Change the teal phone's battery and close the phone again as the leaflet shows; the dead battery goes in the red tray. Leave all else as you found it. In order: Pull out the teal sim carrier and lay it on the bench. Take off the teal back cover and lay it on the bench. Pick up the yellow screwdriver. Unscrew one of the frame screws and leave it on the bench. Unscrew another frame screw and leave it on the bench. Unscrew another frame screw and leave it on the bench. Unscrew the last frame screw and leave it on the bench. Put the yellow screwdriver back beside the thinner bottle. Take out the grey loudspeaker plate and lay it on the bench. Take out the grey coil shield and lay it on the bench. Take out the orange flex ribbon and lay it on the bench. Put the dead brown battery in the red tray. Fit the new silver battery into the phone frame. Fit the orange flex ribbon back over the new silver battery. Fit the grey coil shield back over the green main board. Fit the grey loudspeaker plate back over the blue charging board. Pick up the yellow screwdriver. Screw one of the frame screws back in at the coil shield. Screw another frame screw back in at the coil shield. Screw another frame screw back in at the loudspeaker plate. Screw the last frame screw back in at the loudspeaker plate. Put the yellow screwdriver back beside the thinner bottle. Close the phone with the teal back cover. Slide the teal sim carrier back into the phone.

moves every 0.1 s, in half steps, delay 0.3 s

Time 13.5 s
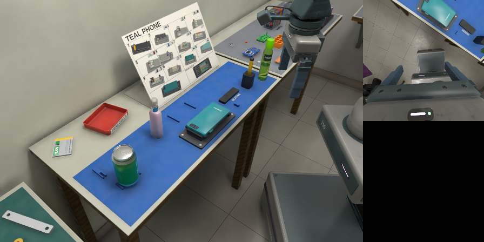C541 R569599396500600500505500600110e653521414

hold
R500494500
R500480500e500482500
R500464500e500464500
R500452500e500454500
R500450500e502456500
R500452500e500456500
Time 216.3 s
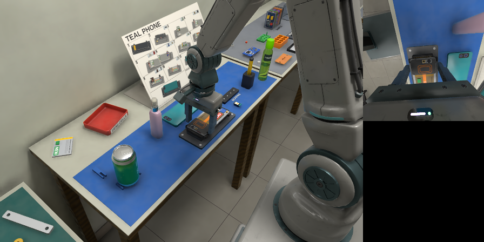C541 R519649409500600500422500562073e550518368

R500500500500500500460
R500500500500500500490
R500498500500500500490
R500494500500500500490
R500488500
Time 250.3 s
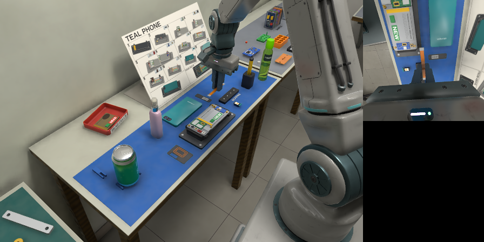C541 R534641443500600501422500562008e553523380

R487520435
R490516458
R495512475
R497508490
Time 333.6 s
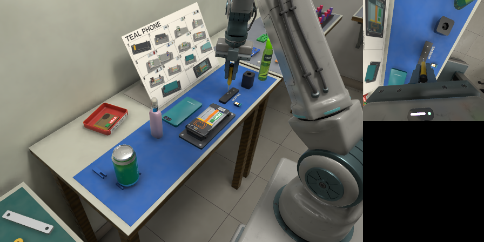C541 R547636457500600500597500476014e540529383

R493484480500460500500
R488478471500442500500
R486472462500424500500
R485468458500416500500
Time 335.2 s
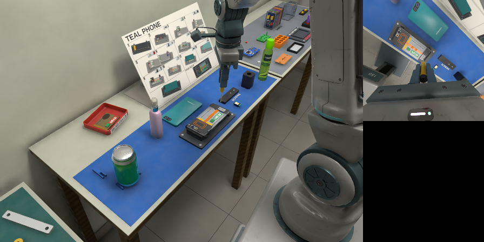C541 R536624428500600500478500597014e559513362

R482508455500408500500
R484510456500408500500
R484510456500412500500
R485512461498416501500
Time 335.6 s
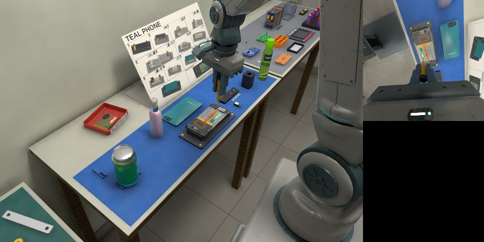C541 R532626419500600500423500563014e561511357

R487510466498430501500
R491508474500444500500
R493506482500462500500
R495504488500476500500
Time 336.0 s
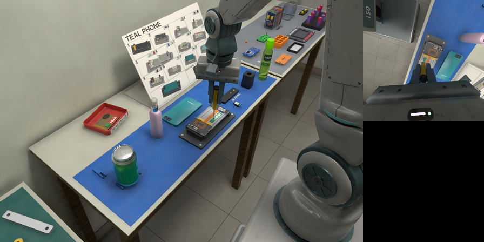C541 R529628411500600500401500510014e563510355

hold
R499500498500496500500
hold
hold
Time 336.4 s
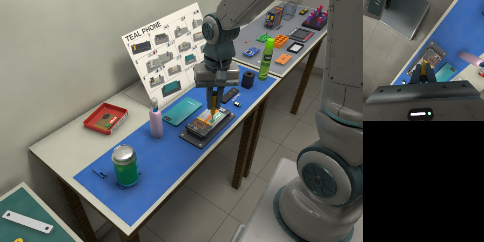C541 R528629408500600500400500490014e563510354

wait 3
R500504503
R498508504
R500508503
R500506500
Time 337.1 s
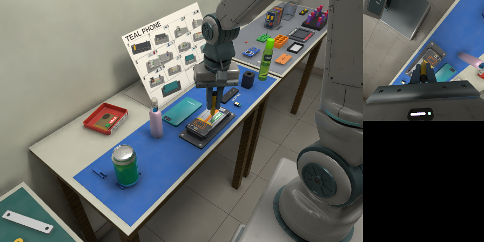C541 R528629408500600500401500490014e563510355

R500506500
R500506500
R500506500
R500506500500508500500
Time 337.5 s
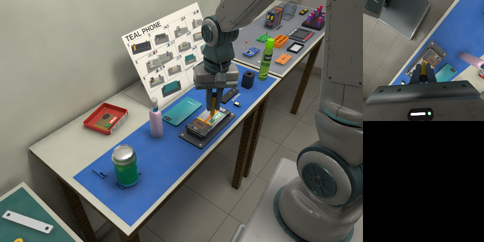C541 R527631409500600500401500490014e562511356

R500504500500550500500
R499504498500596500500
R499504498500622500500
R497504500500628500500e484504493
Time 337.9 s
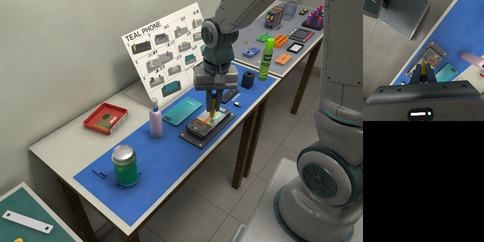C541 R528631409500600500400500503014e561511356

R498504501500628500500
R498504501499628498500
R498504501500628500500
R498504501500628500500
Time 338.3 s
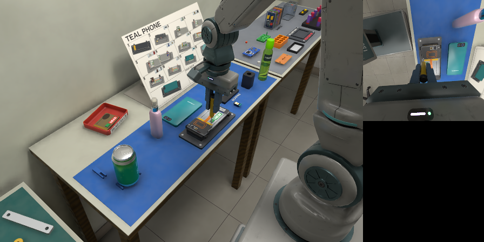C541 R527631409500600500437500578014e559511354

R500504500500628500500
R500504500500628500500
R500504500500628500500
R500504500500628500500
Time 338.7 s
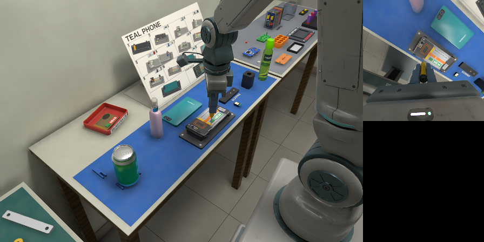C541 R527631409500600500522500598014e557511353

R501504502500628500500
R501504502499628498500
R501504502499628498500e477504491
R500504500500628500500
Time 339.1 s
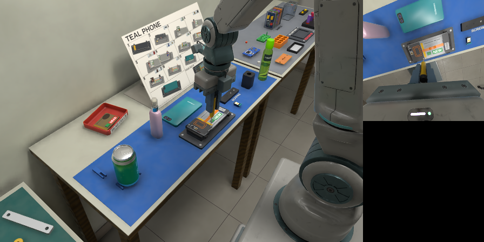C541 R528631409500600500590500544014e555511352

R500504500502628499500
R500504500502628499500
R500504500499630498500
R502504499500630500500
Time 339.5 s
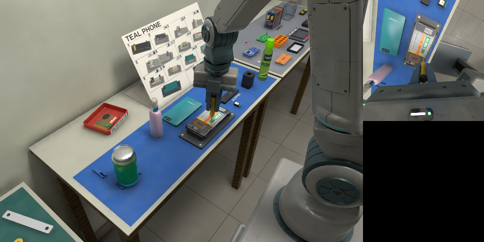C541 R528631409500600500591500458014e552512350

R502504499500628500500
R500504497500628500500e466508482
R499504498499628498500
R499504498500628497500
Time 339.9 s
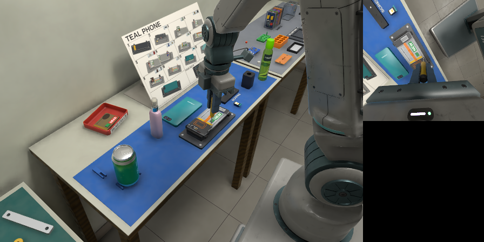C541 R528631409499600500512500401014e548512348

R499504498499628498500
R499504498499620498500
R499504498499578498500
R499504498500532500500
